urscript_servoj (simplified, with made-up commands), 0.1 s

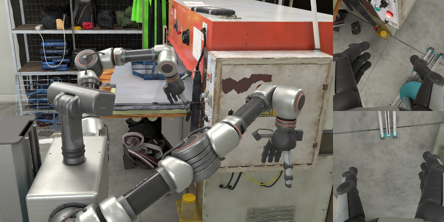R joints 118 -15 -101 26 119 -106 -48, 679 5 1055, 0 0 -100, 0 100 0, 126, tips 0 -75 145, 23 74 147, 0 74 147, -23 74 147. L joints 14 131 0 102 -72 81 -57, 436 543 1091, 31 37 -88, 44 -87 -21, 82, tips 0 55 146, 23 -45 147, 0 -45 147, -23 -45 147. Torso joints 506. Base. Camera 228 -945 1620, 9 93 -35, 100 -9 1
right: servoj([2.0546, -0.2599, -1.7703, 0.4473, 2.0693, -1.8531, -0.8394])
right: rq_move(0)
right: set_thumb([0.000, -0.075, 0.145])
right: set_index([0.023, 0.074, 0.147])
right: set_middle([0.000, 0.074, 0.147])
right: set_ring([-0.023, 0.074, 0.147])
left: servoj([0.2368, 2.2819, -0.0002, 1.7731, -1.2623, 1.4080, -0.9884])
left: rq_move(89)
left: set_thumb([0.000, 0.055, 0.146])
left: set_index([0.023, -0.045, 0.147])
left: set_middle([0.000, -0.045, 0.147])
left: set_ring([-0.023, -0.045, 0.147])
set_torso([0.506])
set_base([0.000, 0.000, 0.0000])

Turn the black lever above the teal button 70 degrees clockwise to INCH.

right: servoj([2.0540, -0.2629, -1.7698, 0.4426, 2.0672, -1.8546, -0.8411])
left: servoj([0.3558, 2.2279, -0.1421, 1.8977, -1.5080, 1.2611, -0.8188])
left: rq_move(127)
left: set_thumb([0.000, 0.046, 0.146])
left: set_index([0.023, -0.033, 0.147])
left: set_middle([0.000, -0.033, 0.147])
left: set_ring([-0.023, -0.033, 0.147])
set_base([0.000, 0.000, -0.0001])
